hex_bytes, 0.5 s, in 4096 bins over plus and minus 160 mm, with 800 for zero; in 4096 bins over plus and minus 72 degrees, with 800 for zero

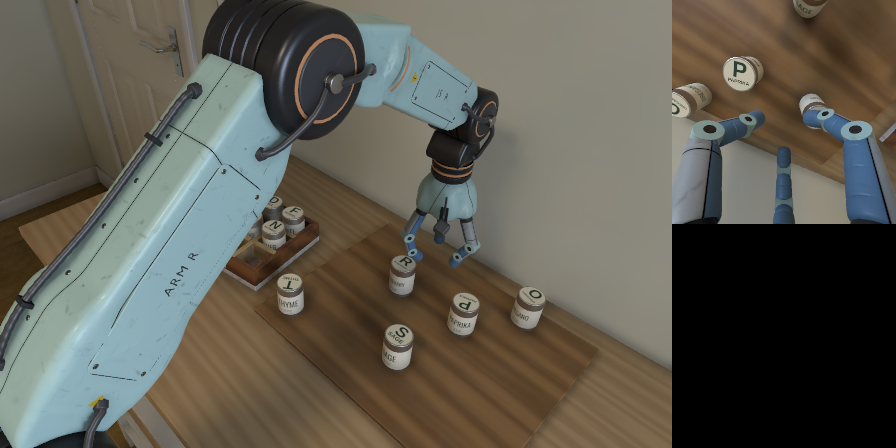R 176 554 636, 1 100 1, -71 0 71, 51, tips 0 -33 147, 29 17 147, -29 16 146. Base. Camera 678, 1 62 79, 100 -1 0

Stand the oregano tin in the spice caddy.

5CD2E781C7FD80E8A4A49800800800800800800800800800800800800
